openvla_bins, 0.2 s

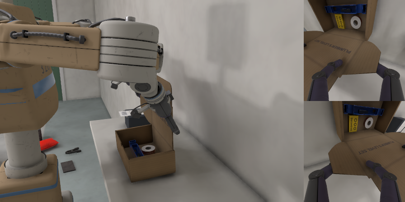R 62 64 856, 35 53 77, -34 -69 64, 60, tips 0 -39 146, 0 38 146. L -17 -8 1097, 63 78 -6, -19 22 96, 60, tips 0 39 146, 0 -38 146. Base. Camera 509, -1 -96 -29

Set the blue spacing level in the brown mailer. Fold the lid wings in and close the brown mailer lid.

120 125 127 148 157 174 121 128 128 128 128 128 128 121 127 122 89 82 133 121 128 128 128 128 128 128 128 128 128
